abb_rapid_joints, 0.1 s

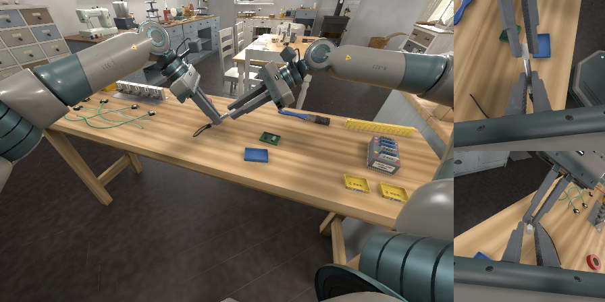R joints 126 74 -117 116 -49 44 119, 569 -260 150, 34 74 -58, 93 -17 34, 21. L joints 97 1 -79 68 -62 78 -47, 590 -214 122, -24 -52 -82, -91 42 0, 10. Torso joints 547. Camera 131 -38 420, 68 -31 -66, -42 -91 0
T_ROB_R: MoveAbsJ [125.8,73.6,-116.7,116.1,-49.1,44.4,119.3], vmax, fine, tool0;
T_ROB_R: g_MoveTo 20.9;
T_ROB_L: MoveAbsJ [96.9,1.1,-79.1,68.3,-62.3,78.0,-46.7], vmax, fine, tool0;
T_ROB_L: g_MoveTo 10.4;
Set_torso [547.3];

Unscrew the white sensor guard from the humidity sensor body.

T_ROB_R: MoveAbsJ [127.5,73.3,-118.8,115.9,-48.1,44.0,135.5], vmax, fine, tool0;
T_ROB_L: g_MoveTo 0.3;
